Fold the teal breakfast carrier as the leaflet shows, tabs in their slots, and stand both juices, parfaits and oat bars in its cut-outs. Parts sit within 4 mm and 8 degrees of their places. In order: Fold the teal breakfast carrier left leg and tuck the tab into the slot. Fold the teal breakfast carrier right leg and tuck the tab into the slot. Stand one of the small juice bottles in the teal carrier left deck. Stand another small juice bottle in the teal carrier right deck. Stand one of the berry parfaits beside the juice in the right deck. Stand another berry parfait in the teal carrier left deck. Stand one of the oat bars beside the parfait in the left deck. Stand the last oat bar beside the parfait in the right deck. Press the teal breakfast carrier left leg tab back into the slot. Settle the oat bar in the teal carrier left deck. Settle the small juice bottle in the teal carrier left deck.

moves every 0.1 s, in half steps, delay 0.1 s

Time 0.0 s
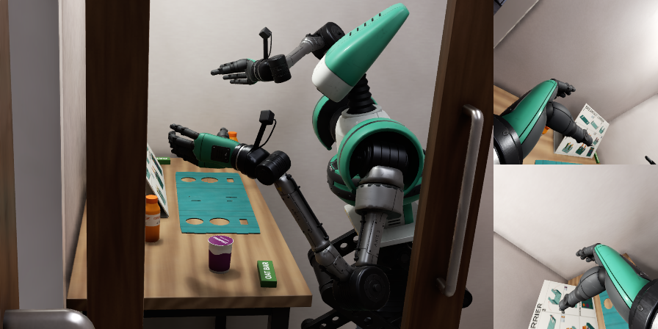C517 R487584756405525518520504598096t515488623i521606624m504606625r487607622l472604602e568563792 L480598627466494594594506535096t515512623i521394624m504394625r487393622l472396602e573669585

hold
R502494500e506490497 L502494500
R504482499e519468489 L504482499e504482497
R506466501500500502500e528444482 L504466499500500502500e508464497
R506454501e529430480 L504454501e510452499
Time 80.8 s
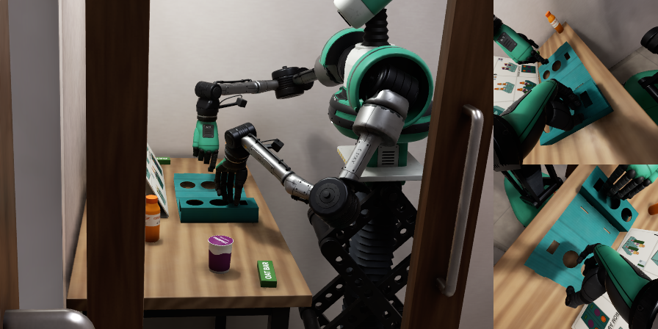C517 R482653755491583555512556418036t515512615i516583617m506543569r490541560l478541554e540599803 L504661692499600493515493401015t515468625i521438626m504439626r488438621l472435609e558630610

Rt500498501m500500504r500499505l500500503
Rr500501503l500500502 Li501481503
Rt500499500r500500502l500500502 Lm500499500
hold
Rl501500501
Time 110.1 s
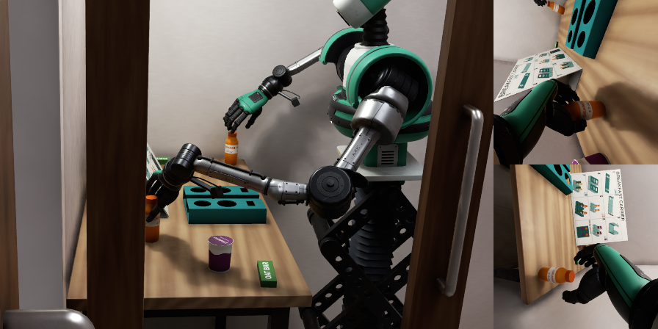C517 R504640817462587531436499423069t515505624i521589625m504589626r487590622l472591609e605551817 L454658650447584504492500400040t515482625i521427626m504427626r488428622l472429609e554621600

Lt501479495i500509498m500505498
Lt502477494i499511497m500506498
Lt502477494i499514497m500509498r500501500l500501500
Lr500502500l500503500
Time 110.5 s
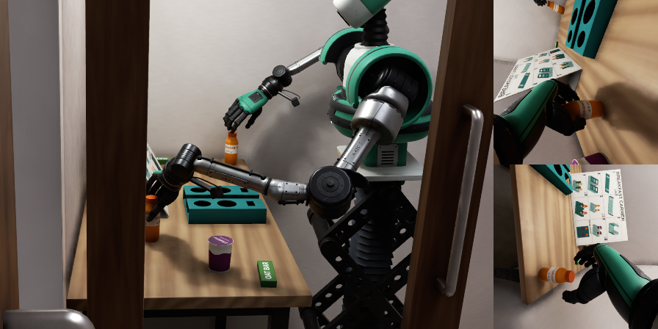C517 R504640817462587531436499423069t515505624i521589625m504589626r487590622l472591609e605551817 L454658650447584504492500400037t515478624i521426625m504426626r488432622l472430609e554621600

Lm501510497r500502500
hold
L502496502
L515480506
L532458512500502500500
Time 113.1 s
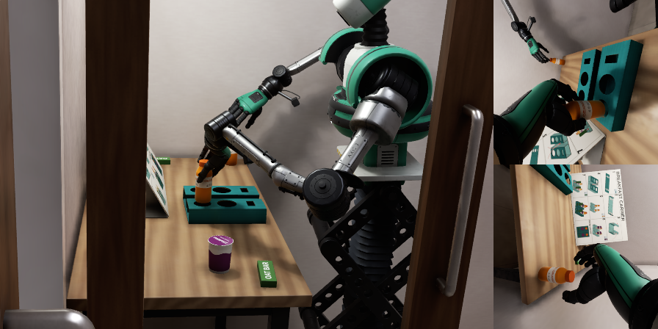C517 R504640817462587531436499423069t515505624i521589625m504589626r487590622l472591609e605551817 L484645690453585523457501410037t515479624i521427625m504427626r488434622l472432609e553624605

L498506502
L499506504
L497506505
L496508503
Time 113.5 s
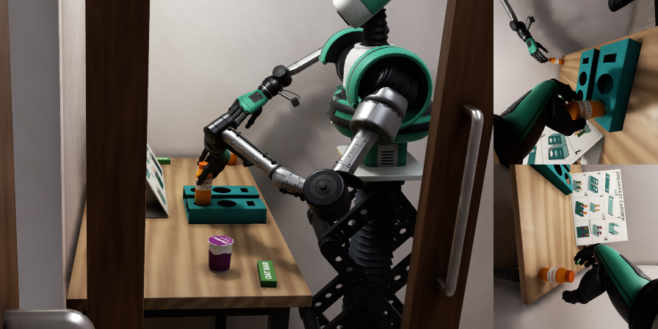C517 R504640817462587531436499423069t515505624i521589625m504589626r487590622l472591609e605551817 L483647690453585523457501410037t515479624i521427625m504427626r488434622l472432609e553624605

L498506502
L502506500
L502506498
L502504498
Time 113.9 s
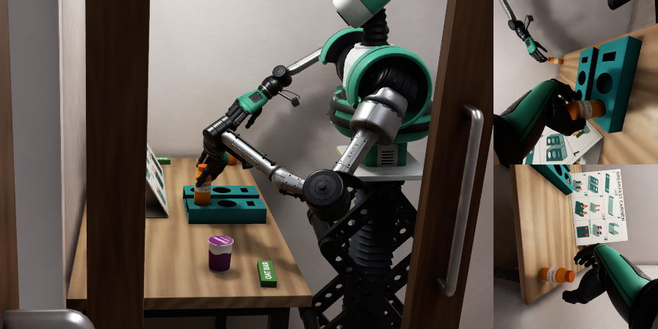C517 R504641817462587531436499423069t515505624i521589625m504589626r487590622l472591609e605551817 L483649691453585523457501410037t515479624i521427625m504427626r488434622l472432609e553625606

hold
hold
hold
L500510498500500498500
L500520498
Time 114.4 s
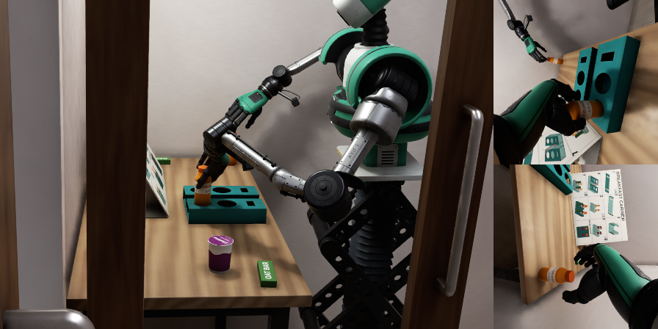C517 R504641817462587531436499423069t515505624i521589625m504589626r487590622l472591609e605551817 L483649691453585523457501410037t515479624i521427625m504427626r488434622l472432609e554625606

L502524500
L502524500
L502524498
L500522498500502500500t501483496i500511498m500507498
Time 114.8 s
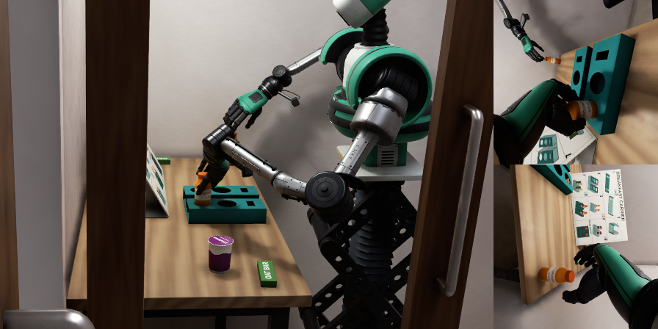C517 R504641817462587531436499423069t515505624i521589625m504589626r487590622l472591609e605551817 L483654691454586523457501410037t515479624i521427625m504427626r488434622l472432609e555626606

L500514498t500494499i500504499m500502499
Lt500501500i500499500m500499500r500499500l500499500
Lt500501500i500498500m500499500r500498500l500498500
Lt501501500i500498500m500498500r500497500l500497500
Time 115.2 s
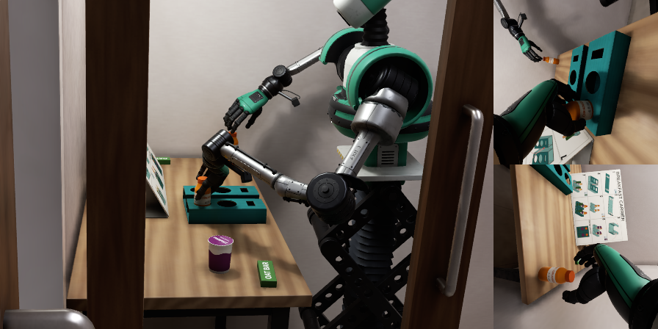C517 R504640817462587531436499423069t515505624i521589625m504589626r487590622l472591609e605551817 L483657690454585524456501410039t515480624i521427625m504426625r488433622l472432609e555626606

Lt501502500i500498500m500498500r500497500l500497500
Lt500506500i500495500m500494500r500493500l500493500
Lt500509500i500492500m500492500r500489500l500485500
Lt500507500r500489500
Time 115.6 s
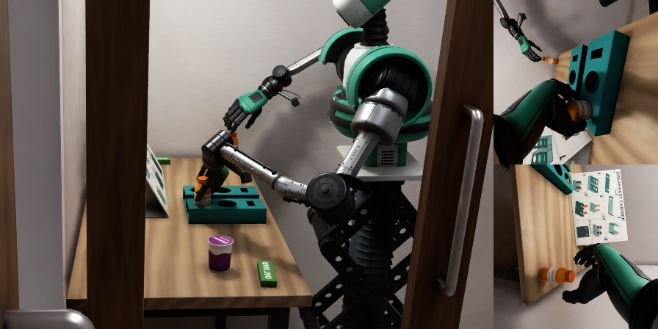C517 R504641817462587531436499423069t515505624i521589625m504589626r487590622l472591609e605551817 L483658690454586524456501410045t515483624i521423625m504423626r488429622l472428609e555627606

Lr500491500
Lt500501500
Ll500499500
hold
